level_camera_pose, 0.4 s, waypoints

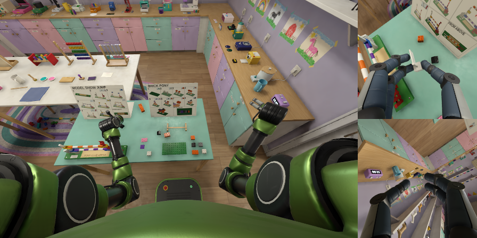R 451 538 433, 8 54 84, -86 -38 33, 29, tips 0 -24 146, 12 22 147, -12 22 146. L -483 749 425, -65 72 25, 58 25 77, 16, tips 0 15 146, 12 -23 147, -12 -12 147. Base. Head -2 58. Camera 1694, 0 85 53, 100 0 0
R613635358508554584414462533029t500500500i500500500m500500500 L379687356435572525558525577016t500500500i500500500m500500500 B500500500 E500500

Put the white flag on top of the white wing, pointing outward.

Rt500499499 L344679338432572510541527587001t500494498m500510496 E499500
